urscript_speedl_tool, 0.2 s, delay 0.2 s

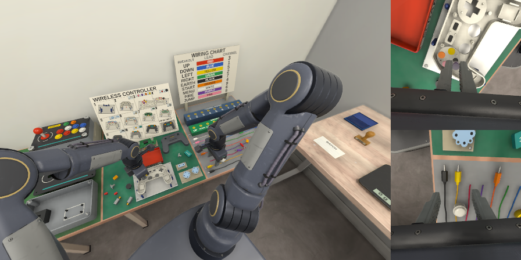R 90 646 376, -1 100 0, -49 -1 87, 51. L -248 663 298, 0 100 -1, 67 0 -74, 11. Base. Camera 1528, 0 75 66, 100 0 0

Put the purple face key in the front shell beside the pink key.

speedl(in_tool([0.000, 0.000, 0.000, 0.00, 0.00, 0.00]), a=5) # right
rq_move(136) # right
speedl(in_tool([0.000, -0.003, 0.000, 0.00, 0.00, 0.00]), a=5) # left
rq_move(235) # left
set_base([0.000, 0.000, 0.00])
